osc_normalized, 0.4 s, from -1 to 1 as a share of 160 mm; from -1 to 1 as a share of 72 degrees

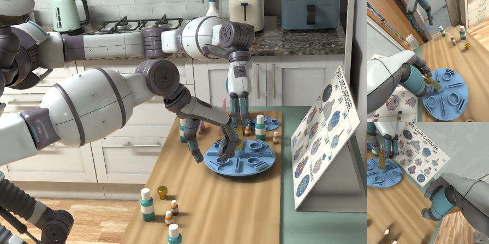R 802 -292 214, -1 0 -100, 95 30 -1, 38, tips 21 29 153, 34 87 155, 9 87 155. L 848 8 168, 0 2 -100, -22 98 2, 23, tips 23 -36 153, 34 -79 155, 9 -80 154. Base. Camera 963 -1377 821, -18 89 -42, 98 16 -8

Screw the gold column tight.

[0.000, 0.000, 0.000, 0.000, 0.000, 0.000, 0.37, 0.000, 0.000, 0.000, 0.000, 0.000, 0.000, 0.000, 0.000, 0.000, 0.001, -0.001, -0.003, -0.001, -0.003, 0.469, 0.55, 0.000, 0.000, 0.000, 0.000, -0.010, -0.002, 0.000, -0.008, -0.001, 0.000, 0.000, 0.000]
